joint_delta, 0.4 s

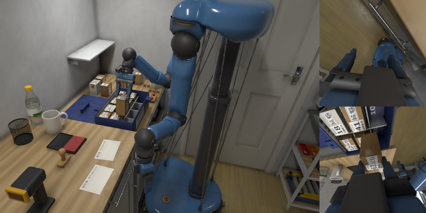R joints -39 15 118 23 -113 142, 386 130 1033, 1 47 -88, -100 1 -1, 52. L joints 75 -6 119 0 -113 -40, 160 510 881, 0 0 -100, 56 -83 0, 94. Torso joints 714. Base. Camera 11 1117 1639, 14 -83 -53, -98 -21 6

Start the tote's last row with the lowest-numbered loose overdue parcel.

R439505464481494552497 L500500501500500500500 B500500500
